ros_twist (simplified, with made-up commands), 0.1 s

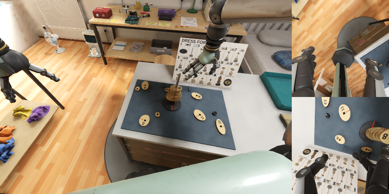R 547 -419 224, -1 -13 -99, 7 99 -13, 64, tips 0 -41 145, 23 100 132, 0 40 147, -23 101 130. L 495 343 333, 1 1 -100, 40 -92 0, 126, tips 0 76 145, 23 -74 147, 0 -74 147, -23 -74 147. Base. Camera 99 -15 680, 60 -11 -79, -19 -98 0

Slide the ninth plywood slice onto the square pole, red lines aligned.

right_twist: {linear: {x: 0.001, y: -0.060, z: -0.220}, angular: {x: 0.28, y: -0.07, z: 1.58}}
right_gripper: {position: 0.064}
right_thumb: {thumb_x: 0.000, thumb_y: 0.000, thumb_z: 0.000}
right_index: {index_x: 0.000, index_y: 0.000, index_z: 0.000}
right_middle: {middle_x: 0.000, middle_y: 0.000, middle_z: 0.000}
right_ring: {ring_x: 0.000, ring_y: 0.000, ring_z: 0.000}
left_twist: {linear: {x: 0.000, y: 0.000, z: 0.000}, angular: {x: 0.00, y: 0.00, z: 0.00}}
left_gripper: {position: 0.126}
left_thumb: {thumb_x: 0.000, thumb_y: 0.000, thumb_z: 0.000}
left_index: {index_x: 0.000, index_y: 0.000, index_z: 0.000}
left_middle: {middle_x: 0.000, middle_y: 0.000, middle_z: 0.000}
left_ring: {ring_x: 0.000, ring_y: 0.000, ring_z: 0.000}
cmd_vel: {linear: {x: 0.000, y: 0.000}, angular: {z: 0.00}}
